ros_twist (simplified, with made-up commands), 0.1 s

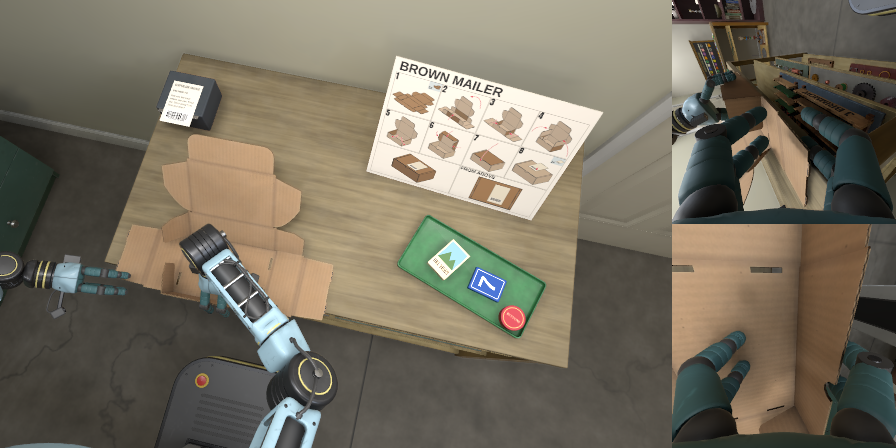R 410 -35 849, -25 0 -97, -97 -1 25, 80, tips 19 -48 131, 19 49 131, -19 48 131, -19 -48 131. L 378 207 838, 14 -87 -47, 7 48 -87, 35, tips 19 25 131, 19 -26 131, -19 -25 131, -19 26 132. Base. Camera 342 -309 1840, 27 6 -96, 21 -98 0

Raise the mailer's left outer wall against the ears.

right_twist: {linear: {x: 0.000, y: 0.000, z: 0.000}, angular: {x: 0.00, y: 0.00, z: 0.00}}
right_gripper: {position: 0.080}
right_thumb: {thumb_x: 0.000, thumb_y: 0.000, thumb_z: 0.000}
right_index: {index_x: 0.000, index_y: 0.000, index_z: 0.000}
right_middle: {middle_x: 0.000, middle_y: 0.000, middle_z: 0.000}
right_ring: {ring_x: 0.000, ring_y: 0.000, ring_z: 0.000}
left_twist: {linear: {x: -0.005, y: -0.063, z: 0.171}, angular: {x: 0.00, y: 0.00, z: 0.00}}
left_gripper: {position: 0.035}
left_thumb: {thumb_x: 0.000, thumb_y: 0.000, thumb_z: 0.000}
left_index: {index_x: 0.000, index_y: 0.000, index_z: 0.000}
left_middle: {middle_x: 0.000, middle_y: 0.000, middle_z: 0.000}
left_ring: {ring_x: 0.000, ring_y: 0.000, ring_z: 0.000}
cmd_vel: {linear: {x: 0.000, y: 0.000}, angular: {z: 0.00}}
